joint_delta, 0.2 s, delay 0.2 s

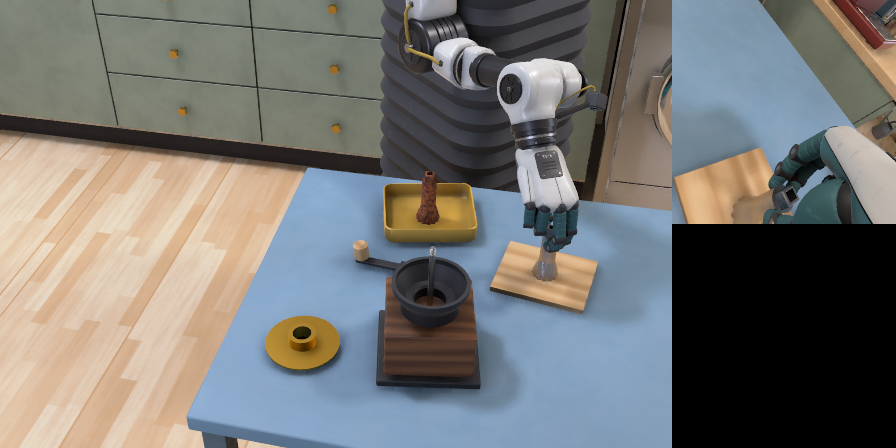R joints 8 5 98 -8 -71 21, 484 -294 83, 0 0 -100, 94 -34 0, 15, tips 16 31 124, 24 61 125, 6 61 125, -10 40 63, -21 39 57. Torso joints 424. Base. Camera 1186 -1091 902, -68 41 -61, 54 84 -3

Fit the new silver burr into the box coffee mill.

R511517531519459494486t502520493i498489497m500489496r500500496l500500497 B500500500
